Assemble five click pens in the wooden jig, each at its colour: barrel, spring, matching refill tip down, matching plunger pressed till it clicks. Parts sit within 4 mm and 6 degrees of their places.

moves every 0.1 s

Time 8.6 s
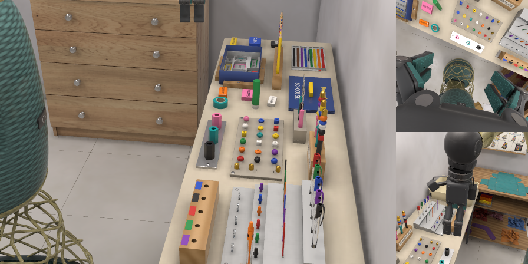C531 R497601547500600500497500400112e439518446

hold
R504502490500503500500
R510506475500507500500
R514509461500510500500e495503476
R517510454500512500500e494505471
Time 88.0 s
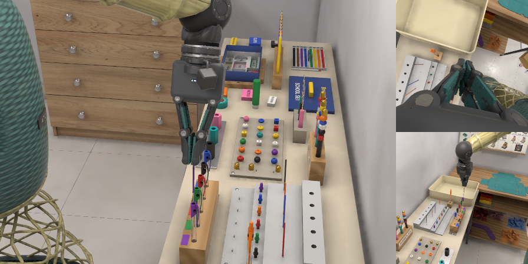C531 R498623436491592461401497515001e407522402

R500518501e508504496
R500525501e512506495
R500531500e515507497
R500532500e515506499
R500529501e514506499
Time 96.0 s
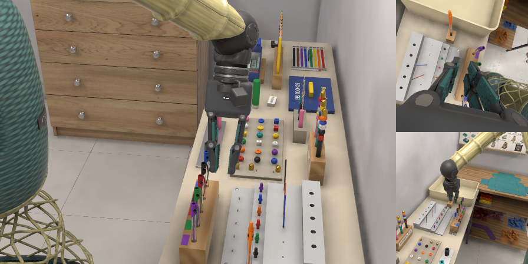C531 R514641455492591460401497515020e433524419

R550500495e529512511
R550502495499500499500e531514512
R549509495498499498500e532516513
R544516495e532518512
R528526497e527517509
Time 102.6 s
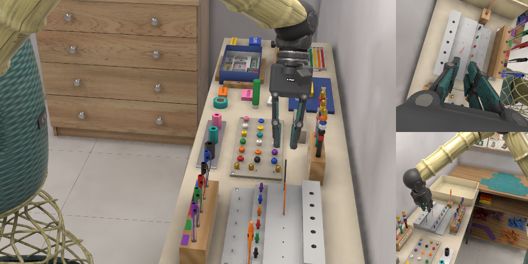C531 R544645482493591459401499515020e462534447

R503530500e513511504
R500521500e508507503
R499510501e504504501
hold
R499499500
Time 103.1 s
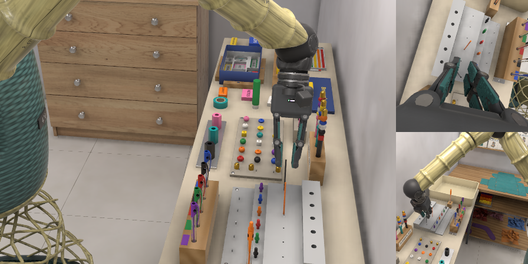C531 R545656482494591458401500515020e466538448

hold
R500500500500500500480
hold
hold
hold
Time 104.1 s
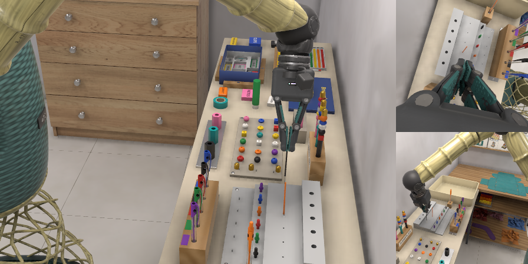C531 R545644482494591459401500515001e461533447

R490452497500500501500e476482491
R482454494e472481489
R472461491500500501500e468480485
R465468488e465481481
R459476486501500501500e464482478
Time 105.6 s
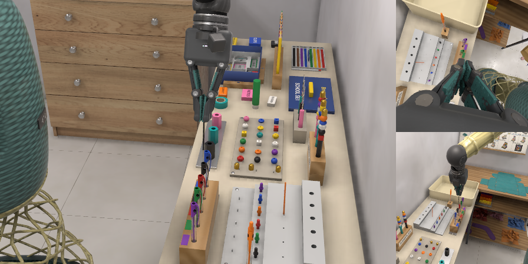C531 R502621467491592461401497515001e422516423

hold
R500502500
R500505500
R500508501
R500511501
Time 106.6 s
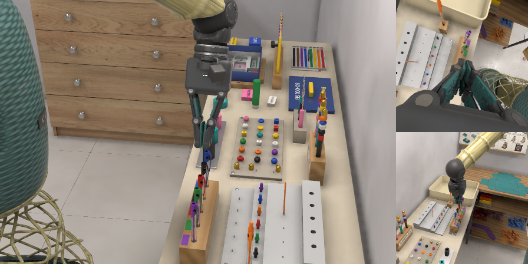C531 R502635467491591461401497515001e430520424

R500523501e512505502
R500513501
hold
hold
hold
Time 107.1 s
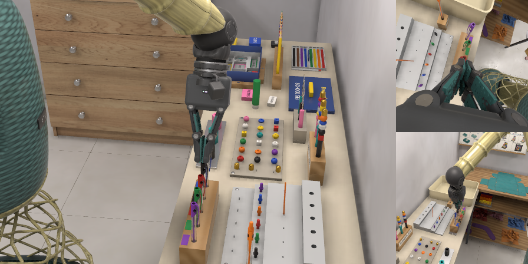C531 R502643467491592461401497515001e433521425

hold
R500500500500500500514
hold
hold
hold
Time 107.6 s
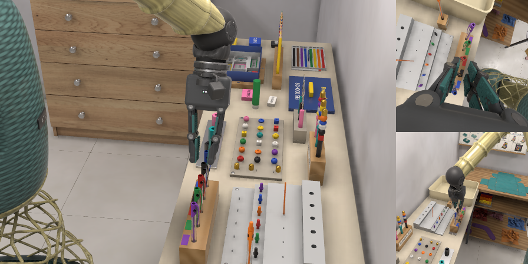C531 R502643467491592461401497515020e433521425

R502499501
R515499503
R530500506e520506511
R542503508499500499500e528510515
R545508509e532513518
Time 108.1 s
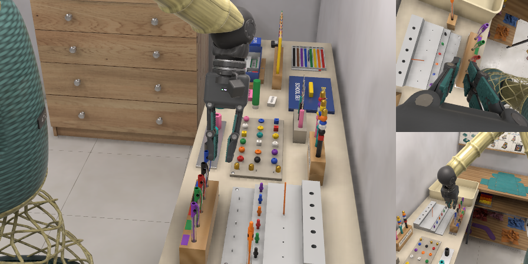C531 R511643469491592461401497515020e441524429

R543516509499500499500e534517519
R538525508499500498500e535519518
R528536506e533520517
R518542503499499498500e529519514
R509541502e524518511
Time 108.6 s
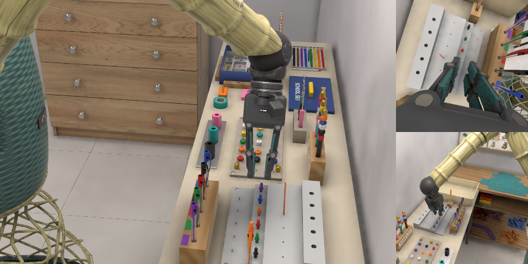C531 R530657473492591459401499515020e459534439

R503535501e518515507
R500527500500500499500e513511505
R499518500e508507503
R499509501
hold
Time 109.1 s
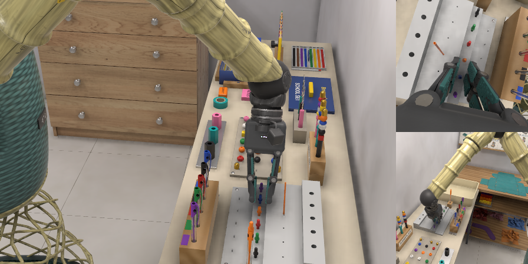C531 R532672473494591458401500515020e465539442

R500499500
hold
R500500500500500500480
hold
hold
hold
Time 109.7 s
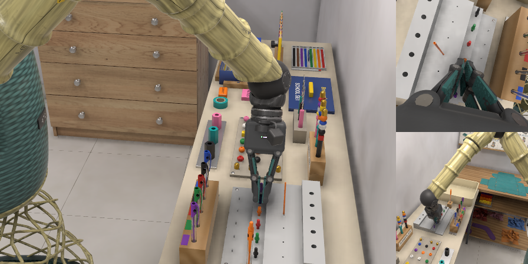C531 R532672473494591458401500515005e465539442

R500497500
R500484500
R500469500e485487495
R498458501e480484492
R497453501e477482493
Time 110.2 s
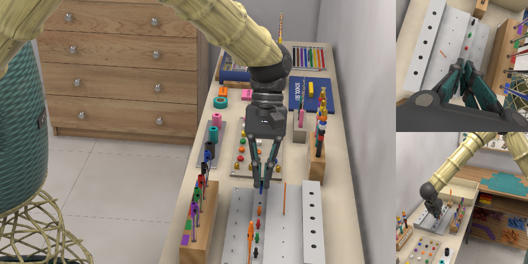C531 R532660473494591459401500514005e459534439

R494452501e475481494
R489453502e474481494
R480458503e471481494
R472463504e469480494
R463473506e469481494
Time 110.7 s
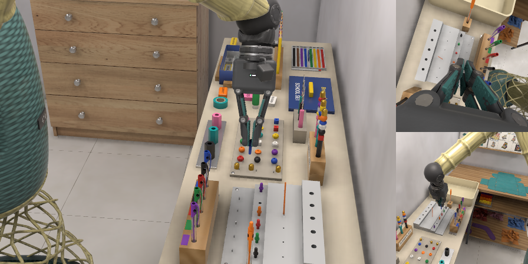C531 R523637474495591459401501514005e444523436

R458484506e471484494
R460495506e476488496
R465502505e483492497
R477508504e493497499
R489511502e501501501
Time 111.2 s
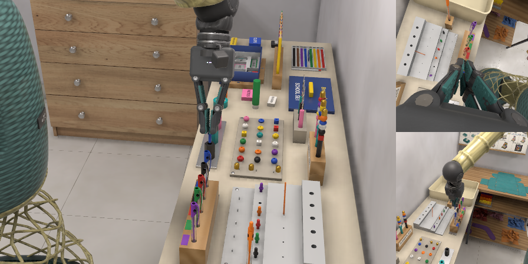C531 R504634477495591458401501514005e432517433

R497508501e503502501
R499503500
hold
hold
R500504500
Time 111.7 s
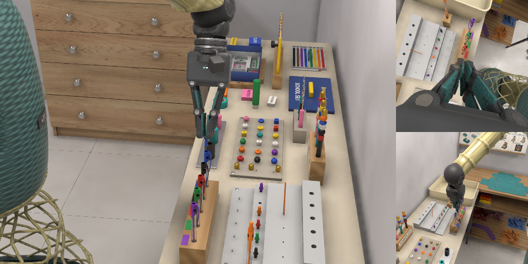C531 R504636477494591458401500514005e433518433

R500508500
R500509501
R500507501
R500507500
R500508500e506503500
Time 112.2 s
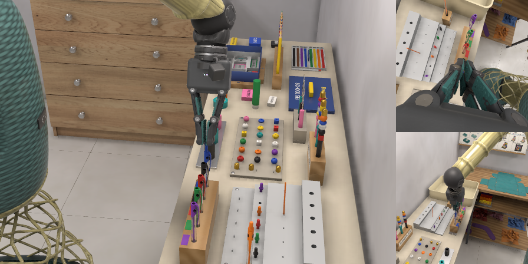C531 R504640477494591458401500514005e435518435

R500510500e507504500
R501510500e507504501
R500510500e506503502
R499510499e506503501
R499511499e506503501
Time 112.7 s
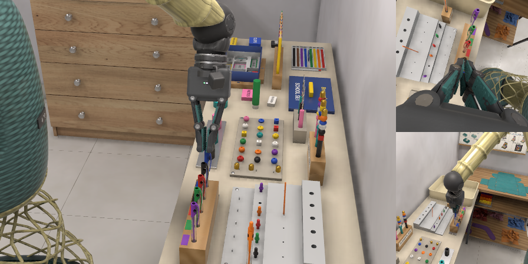C531 R504644477494591458401501514005e437519435

R500508499e504503501
R500501499e500501501
R500494499e496499500
R500492500e496498499
hold
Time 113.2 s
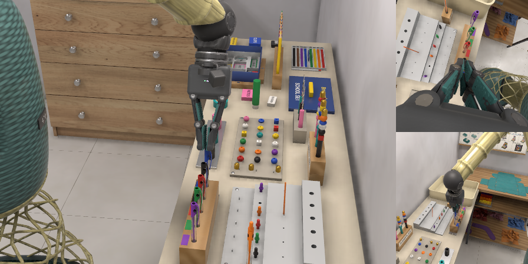C531 R504642477494591459401500514005e436519435

hold
hold
R500500500
hold
R500504500
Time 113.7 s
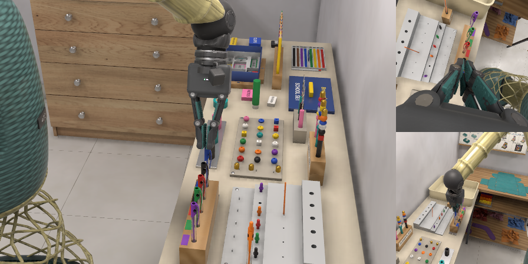C531 R504642477494591458401500514005e436519435

R500508500500500500513
R500506500
hold
hold
R500498501
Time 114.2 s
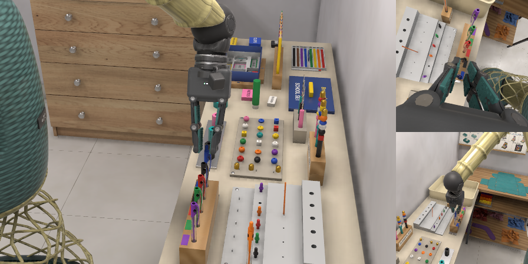C531 R504644477494591458401500514019e437519435

R503485501e494498498
R508472502e491496497
R523477505e504501504
R540491508e522509513
R549507510e534516517
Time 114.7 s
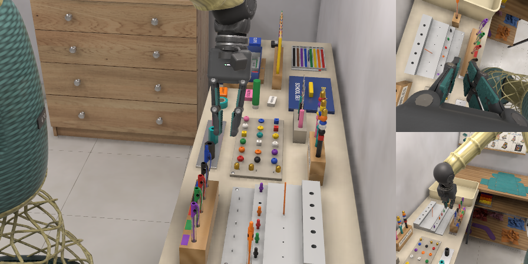C531 R514635479494591459401500514019e439520437

R546517509e537519518
R537529507e537521517
R529539506e535522516
R519547504e532522513
R511549503e528522511
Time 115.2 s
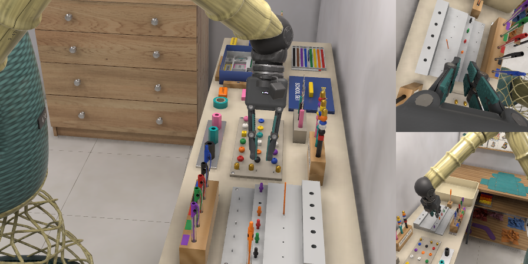C531 R533655483493591458401499515019e458531445

R504546501e523519509
R501540500e518516507
R500529500e513512504
R499520501e509509503
R500509501e505504501
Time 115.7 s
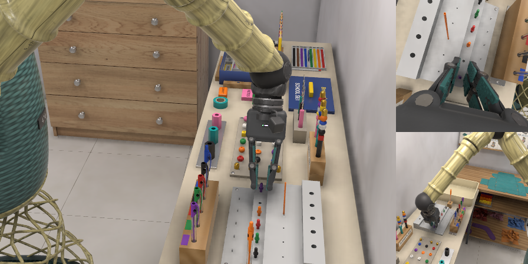C531 R533672483494591458401500515019e467539449

hold
R500500500
hold
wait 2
R499500500500500500481
hold
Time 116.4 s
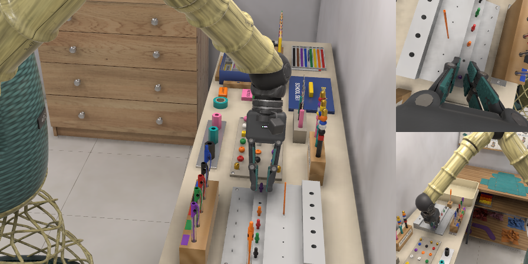C531 R533672483494591458401500514018e468540449

hold
hold
R500497501
R500483501
R500467500e484486495
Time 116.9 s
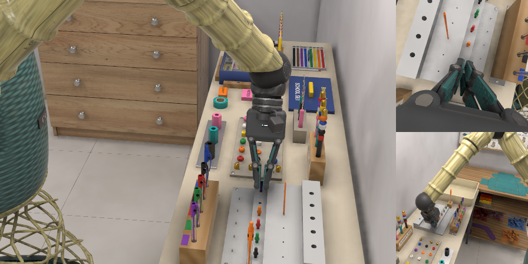C531 R533671483494591458401500515005e466538449

R498455498e479482490
R495451495e475481488
R491452488e472480484
R486456482e469481480
R480463474e466482476
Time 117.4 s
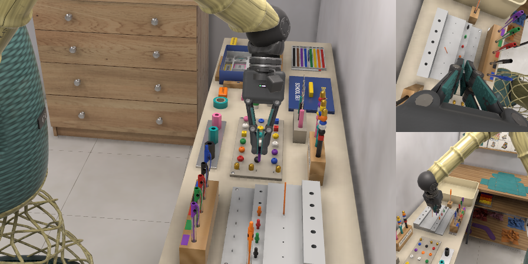C531 R531647479494591459401500514005e452528440

R476470468e465485472
R473477464e464487469
R470484461e464490468
R469490460e465493467
R469494459e465496467
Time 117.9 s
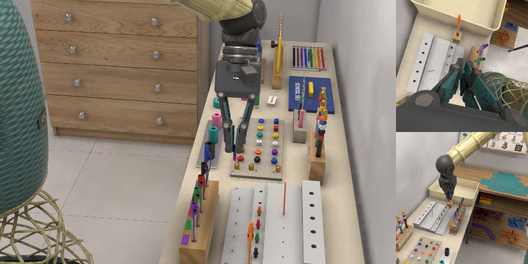C531 R516634461494591459401500514005e432521423

R469497460e465499468
R470500461e466502468
R472502464e470503472
R476504469e475503477
R484508479e486504485
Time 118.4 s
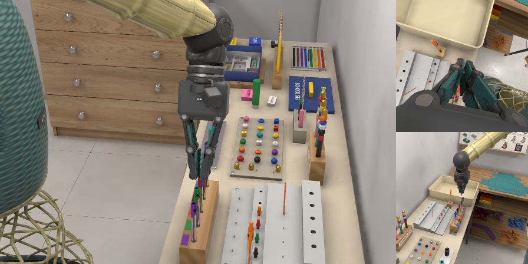C531 R501633440494591459401500514005e414522406

R492510489e496504493
R497507496e501502498
Re501500500
hold
hold
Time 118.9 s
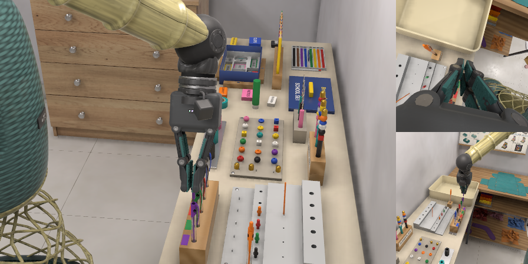C531 R497636435494591458401500514005e413523404

R500504500
R500508501
R500508501
R500507501
R499508500e505503499
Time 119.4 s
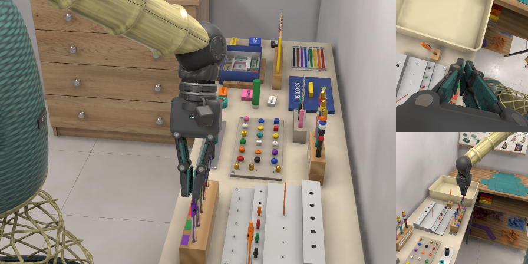C531 R497639436494591458401500514005e415523405

R500509500e506504498
R500509500e506503499
R500510500e506503500
R499511500e506503500
R500511499e506503500
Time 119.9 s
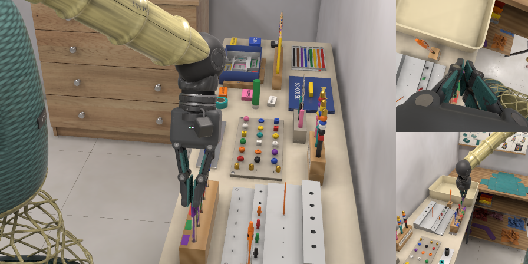C531 R497644436494591458401500514005e418525404

R500510498e505503500
R500509498e504503500
R499502499e500501501
R499494499e497498501
R500493500e497498501
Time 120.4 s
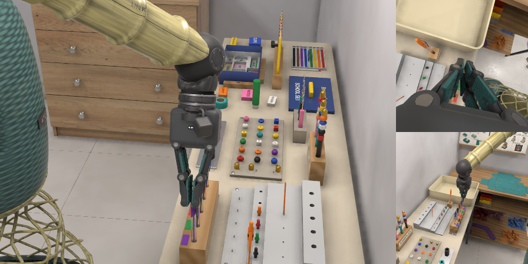C531 R497644435494591459401500514005e417525404

Re499499501
hold
hold
R500499500
R500500500
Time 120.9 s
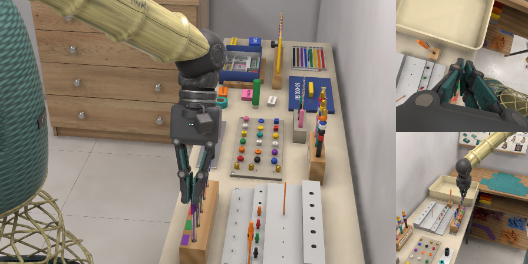C531 R497642436494591459401500514005e416524404

R500504500
R500507500499500500513
R500505501
R500501501500500500500
hold
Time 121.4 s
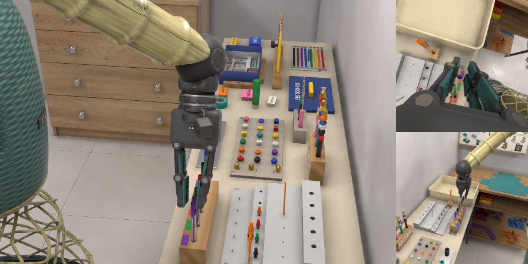C531 R497644436494591458401500514019e418524405

R500498500
R503485500e494499498
R509473500e492497499
R525478498e506500505
R541491497e524505509
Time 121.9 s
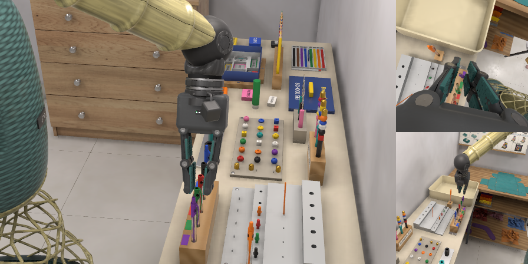C531 R502636435494591458401500514019e417524405

R548507497e536510511
R544519497e540513511
R535531498e539516508
R526540498e537517506
R517547499e533517505
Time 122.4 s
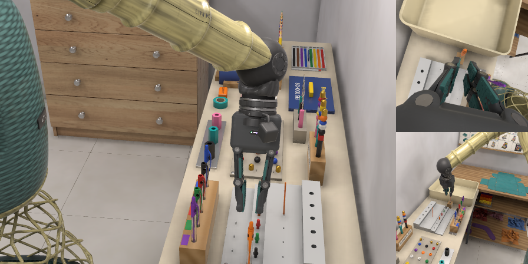C531 R523648433493591458401499515019e437531410

R509548500e529518504
R503544500e524517502
R501538500e519514502
R500529500e514510502
R499519501e509507501
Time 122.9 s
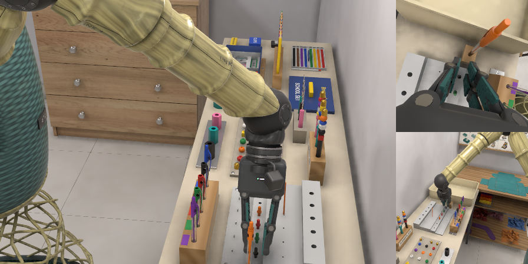C531 R526669433493590458401500515019e450539412

R499509501
hold
hold
hold
R500500500500500500481
hold
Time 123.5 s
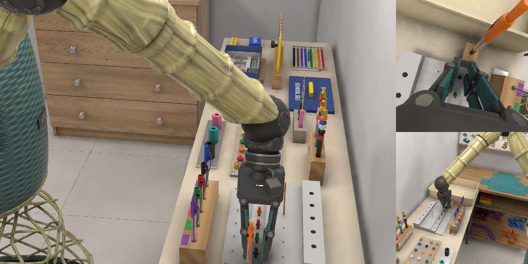C531 R526672433494591458401500515016e451540412

hold
hold
R499490501
R499472501e485489497
R499456502e477484496
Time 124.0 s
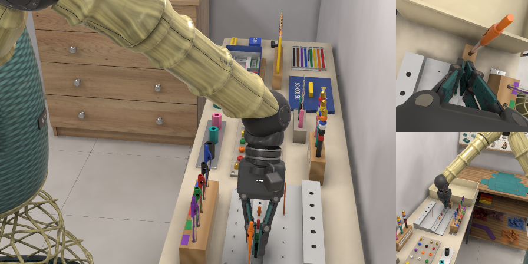C531 R526667433494591458401500514005e448538412

R497448503e473481498
R494447508e473480502
R489449515e474479505
R483456524e477480509
R478464533e479481513
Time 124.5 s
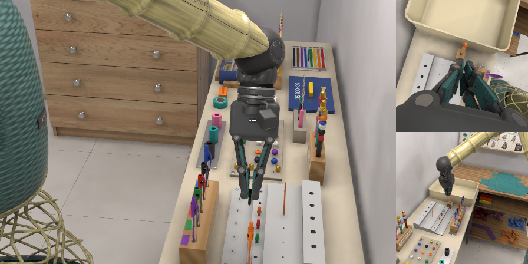C531 R522642438494591458401500514005e434527413

R473475539e483482517
R470485543e487484519
R470495543e492486519
R472502539e497489519
R478507531e501493515
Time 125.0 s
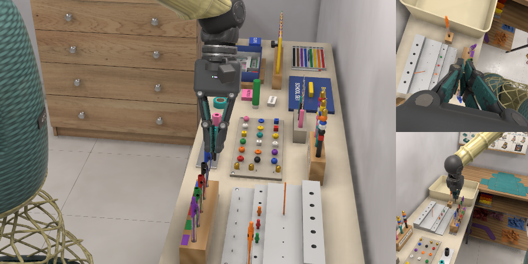C531 R506633461494590458401501514005e427519423

R487511519e504498509
R494510509
R498506503
hold
hold
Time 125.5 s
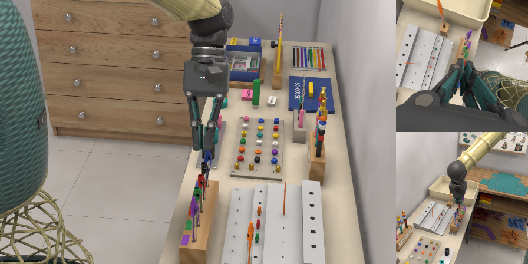C531 R502636466494591458401500514005e428518426

hold
R500504500
R500507500
R500508500
R500508500
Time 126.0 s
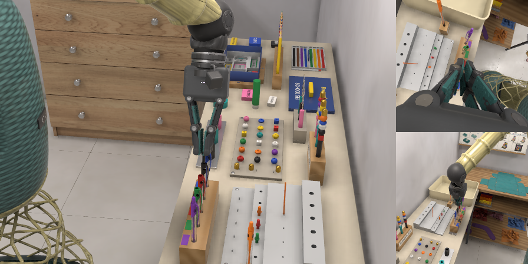C531 R502639466494591458401500514005e430519426

R500508501e505503499
R500508501
R500509501
R500510500
R500511500
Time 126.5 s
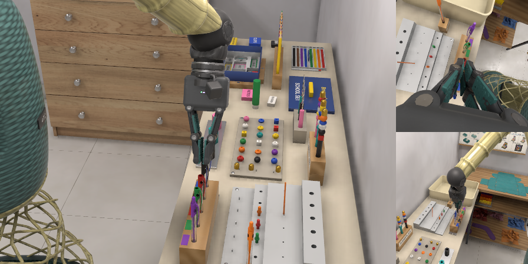C531 R502644466494591458401500514005e433520427

R500511499e507504499
R499510499
R500508498
R500501499
R500494500
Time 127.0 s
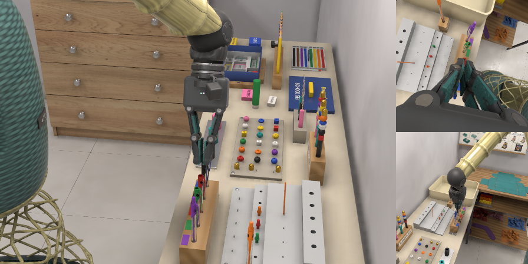C531 R502644466494591458401500514005e433520427

R500493500
hold
R500498500
hold
hold
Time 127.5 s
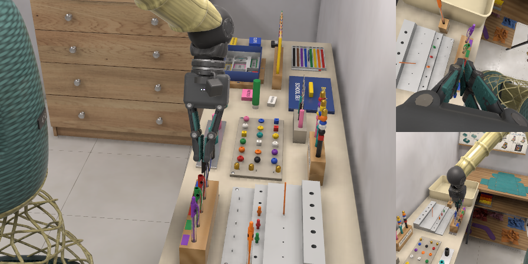C531 R502642466494591458401500514005e432519427

hold
R500503501500503500500e504502500
R499506501500506500500e506503501
R500506500
R500503500500501500513
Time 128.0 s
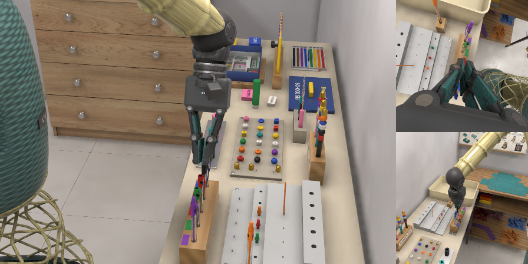C531 R502644466491591458402500520005e433520428

hold
hold
hold
R500497500
R502484499
